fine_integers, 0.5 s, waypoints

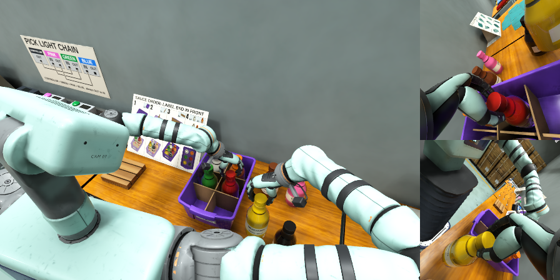R 294 -290 269, 0 0 -100, 13 99 0, 29, tips 12 16 105, 18 58 105, 3 57 106. L 452 -168 172, 2 0 -100, -42 91 -1, 42, tips 12 -9 104, 18 -64 105, 3 -63 106. Base. Camera -141 -296 854, 72 25 -65, 30 -95 -3
29422,-29030,26860,1973,31333,-32,2881,1240,1625,10471,1788,5827,10542,305,5705,10579,45203,-16824,17244,-6694,30516,-50,4173,1197,-944,10406,1825,-6414,10539,327,-6341,10595,0,0,0

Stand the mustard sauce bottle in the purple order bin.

36040,-21157,31955,1716,31282,-27,1424,1549,4741,9448,1682,3777,9843,385,4574,10155,47519,-10565,21282,-6983,30521,-85,5903,1297,-344,10406,1826,-7503,10552,325,-7475,10552,-2,12,-6
